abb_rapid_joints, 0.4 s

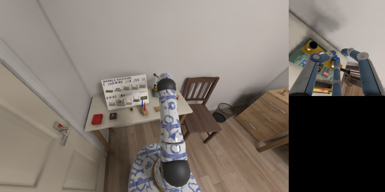R joints 9 55 -16 69 61 12 12, 801 -233 987, 74 -21 -64, 3 -94 33, 17, tips 0 -11 147, 19 11 146, -14 8 149. Torso joints 571. Base. Camera 19 132 1598, 69 -16 -70, -23 -97 0
MoveAbsJ [9.3,55.5,-15.8,69.0,61.2,11.7,11.8], vmax, fine, tool0;
g_MoveTo 16.7;
Set_thumb [0.0,-11.2,147.1];
Set_index [18.8,11.0,146.2];
Set_middle [-13.9,8.2,148.6];
Set_torso [570.9];
Set_base [0.0,0.0,0.0];

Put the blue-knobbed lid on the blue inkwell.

MoveAbsJ [10.1,60.1,-11.1,69.1,61.2,2.6,8.7], vmax, fine, tool0;
g_MoveTo 2.0;
Set_thumb [0.0,-5.0,144.2];
Set_index [18.9,11.1,146.2];
Set_middle [-8.1,-0.6,144.5];
Set_base [-0.2,0.1,0.0];
